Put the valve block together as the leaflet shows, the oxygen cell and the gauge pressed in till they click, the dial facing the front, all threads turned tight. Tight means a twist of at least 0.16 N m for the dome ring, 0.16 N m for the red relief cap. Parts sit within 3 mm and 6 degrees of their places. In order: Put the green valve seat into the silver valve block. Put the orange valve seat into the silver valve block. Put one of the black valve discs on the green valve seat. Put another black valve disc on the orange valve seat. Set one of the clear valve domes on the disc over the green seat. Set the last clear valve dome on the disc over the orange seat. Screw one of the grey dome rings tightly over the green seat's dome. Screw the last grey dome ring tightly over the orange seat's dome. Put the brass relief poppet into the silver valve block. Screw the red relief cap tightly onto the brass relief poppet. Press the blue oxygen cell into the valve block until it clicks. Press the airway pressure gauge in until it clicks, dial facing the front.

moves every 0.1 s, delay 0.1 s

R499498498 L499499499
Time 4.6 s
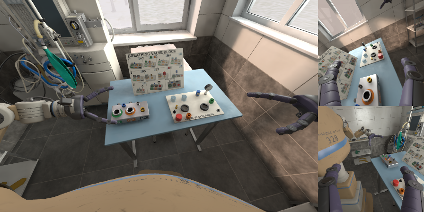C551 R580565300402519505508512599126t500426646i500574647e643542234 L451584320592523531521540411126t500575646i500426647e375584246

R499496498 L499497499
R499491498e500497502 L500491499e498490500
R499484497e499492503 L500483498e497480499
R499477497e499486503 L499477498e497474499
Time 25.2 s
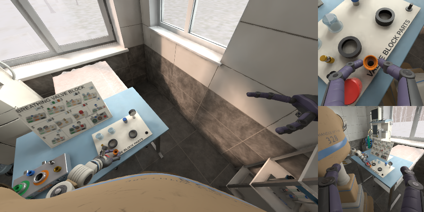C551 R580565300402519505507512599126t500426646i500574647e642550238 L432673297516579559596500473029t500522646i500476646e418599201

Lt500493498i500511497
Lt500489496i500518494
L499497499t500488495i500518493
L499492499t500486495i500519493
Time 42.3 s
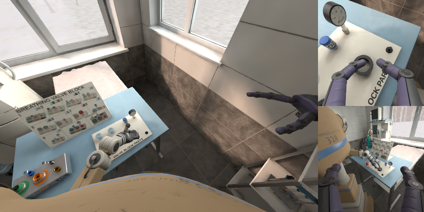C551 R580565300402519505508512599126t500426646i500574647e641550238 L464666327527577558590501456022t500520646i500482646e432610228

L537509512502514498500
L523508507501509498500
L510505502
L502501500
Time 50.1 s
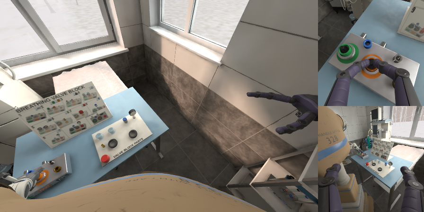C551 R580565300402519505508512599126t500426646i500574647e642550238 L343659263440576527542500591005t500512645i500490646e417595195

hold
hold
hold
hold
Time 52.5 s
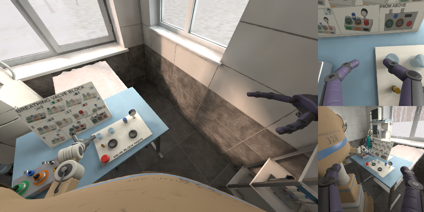C551 R580565300402519505508512599126t500426646i500574647e642550238 L390662314465576555584501554051t500534646i500467647e423607217

L520510524501511499500e496504516
L512510515500507500500
L506505506
L501501501
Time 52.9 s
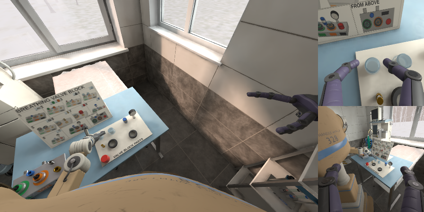C551 R580565300402519505508512599126t500426646i500574647e642550238 L397666322471576559590501543051t500534646i500467647e422608222

hold
hold
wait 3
L499499498
hold
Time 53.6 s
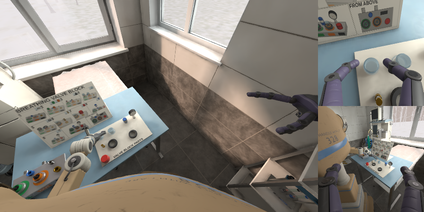C551 R580565300402519505507512599126t500426646i500574647e642550238 L397666322471576559590501544051t500534646i500467647e422608222

hold
hold
L499507499
L499515498
L499516498
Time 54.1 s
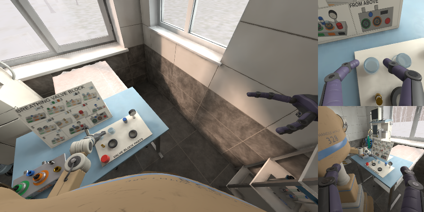C551 R580565300402519505507512599126t500426646i500574647e642550238 L397668322471576559590501544051t500534646i500467647e422608222

L499513498
L499507498
hold
hold
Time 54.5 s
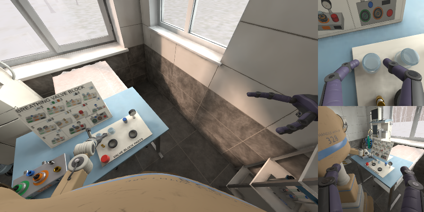C551 R580565300402519505507512599126t500426646i500574647e642550238 L397673321471576559590501544051t500534646i500467647e423608223

hold
Lt500495500i500505500
hold
Lt500496500i500505500
Lt500496500i500505500
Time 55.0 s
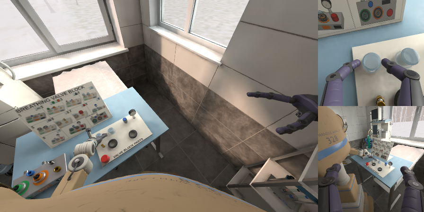C551 R580565300402519505507512599126t500426646i500574647e642550238 L397673321471576559590501544042t500530646i500471647e423608223

Lt500496500i500505500
Lt500496500i500505500
Lt500501500i500501500
Lt500496499i500507498
Lt500492498i500513496
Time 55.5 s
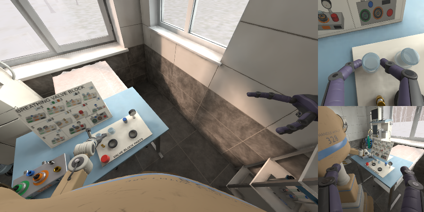C551 R580565300402519505507512599126t500426646i500574647e642550238 L397673321471576559590501544037t500528646i500474647e423608223

Lt500488497i500516495
L499497500
L499492500t500488497i500516495
L494484495500499499500
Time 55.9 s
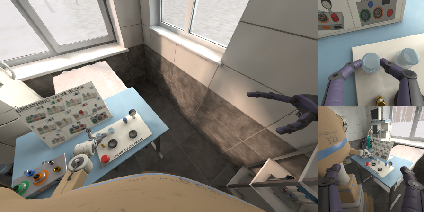C551 R580565300402519505507512599126t500426646i500574647e642550238 L397672322471576559590501544033t500526646i500476646e423608223

L486475488500496499500
L476469479501492500500
L465469469501488500500e493492477
L458474463500486500500e491490476
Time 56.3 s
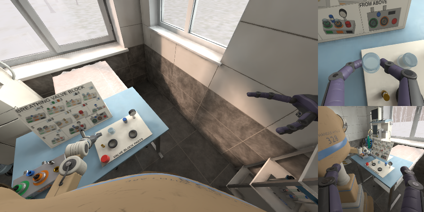C551 R580565300402519505507512599126t500426646i500574647e642550238 L390662315467576557586500551033t500525646i500476646e421606215

L454477461500485500500e492490477
L454481459500485500500e494490478
L455485458500485500500e495489478
L454488455500485501500e494487479
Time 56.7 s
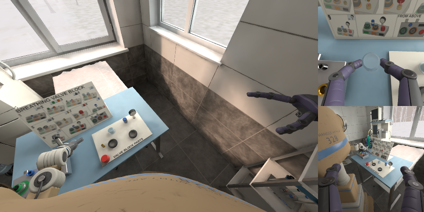C551 R580565300402519505507512599126t500426646i500574647e642550238 L371652298456576548573499568033t500525646i500476646e418601205

L455491455500486501500
L454493454500486500500
L455495454500486500500
L455496453500485500500
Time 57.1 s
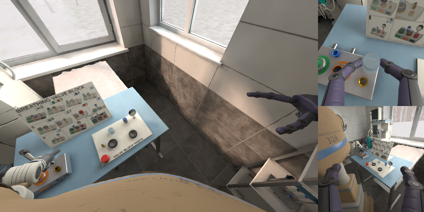C551 R580565300402519505507512599126t500426646i500574647e642550238 L352649279446575538557500582033t500525646i500476646e416596197

L456496454499486500500e489489489
L457498455499487500500e487489491
L458500457500487500500e489493496
L467505465500489500500e499503504
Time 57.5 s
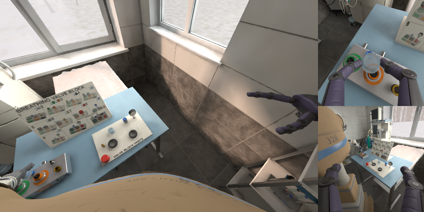C551 R580565300402519505507512599126t500426646i500574647e642550238 L334648260440576526540500592033t500525646i500476646e411592194

L478511477500493500500e503508509
L489511488499496500500
L496505496
hold
